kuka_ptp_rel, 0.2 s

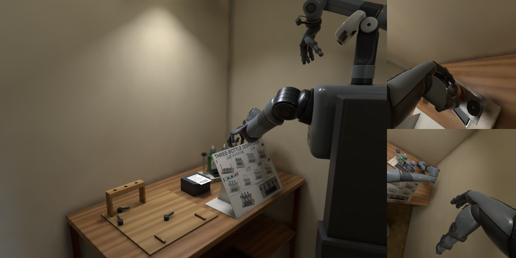R joints 143 30 -81 62 -69 104 -149, 386 118 691, -7 -39 -92, 89 39 -23, 96, tips 17 -13 122, 29 106 123, 6 107 125, -18 107 121. L joints 39 37 -24 61 12 -104 108, 619 482 184, -1 1 -100, 21 -98 -1, 37, tips 17 -20 124, 26 -74 124, 6 -73 124, -13 -40 66. Torso joints 791. Base. Camera -967 268 653, 93 29 -23, 29 -96 -1

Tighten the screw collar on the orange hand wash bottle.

R: PTP_REL {A1 0.14, A2 -0.13, A3 0.03, A4 -0.05, A5 0.04, A6 0.07, A7 0.11}
L: PTP_REL {A1 -0.22, A2 0.12, A3 0.15, A4 0.34, A5 0.01, A6 -0.07, A7 -0.02}
L: GRIP(28.7)
L: SET_thumb({thumb_x 0.0, thumb_y -1.3, thumb_z 0.0})
L: SET_index({index_x -0.1, index_y 2.1, index_z 0.0})
L: SET_middle({middle_x 0.0, middle_y 2.6, middle_z 0.0})
